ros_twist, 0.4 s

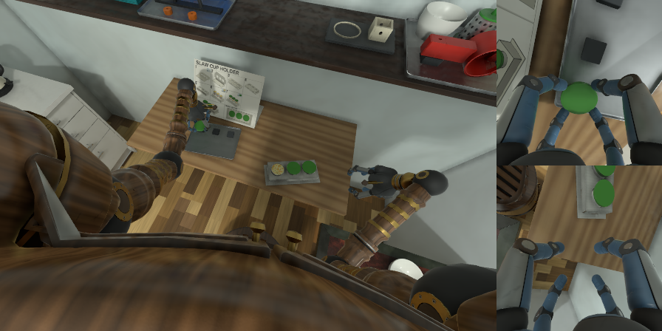R 516 -401 1002, 29 31 -91, 87 -48 11, 84, tips 0 -52 179, 52 0 179, 0 52 178, -52 0 179. L 710 466 899, 0 1 -100, -47 -88 -1, 69, tips 0 44 178, 45 0 178, 0 -44 178, -44 0 178. Camera 96 16 1821, 41 10 -90, 24 -97 0

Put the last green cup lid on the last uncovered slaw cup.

right_twist: {linear: {x: 0.000, y: 0.000, z: 0.000}, angular: {x: 0.00, y: 0.00, z: 0.00}}
right_gripper: {position: 0.085}
right_thumb: {thumb_x: 0.000, thumb_y: 0.000, thumb_z: 0.000}
right_index: {index_x: 0.000, index_y: 0.000, index_z: 0.000}
right_middle: {middle_x: 0.000, middle_y: 0.000, middle_z: 0.000}
right_ring: {ring_x: 0.000, ring_y: 0.000, ring_z: 0.000}
left_twist: {linear: {x: -0.044, y: -0.121, z: 0.160}, angular: {x: 0.00, y: 0.00, z: 0.00}}
left_gripper: {position: 0.054}
left_thumb: {thumb_x: 0.000, thumb_y: 0.000, thumb_z: 0.000}
left_index: {index_x: 0.000, index_y: 0.000, index_z: 0.000}
left_middle: {middle_x: 0.000, middle_y: 0.000, middle_z: 0.000}
left_ring: {ring_x: 0.000, ring_y: 0.000, ring_z: 0.000}
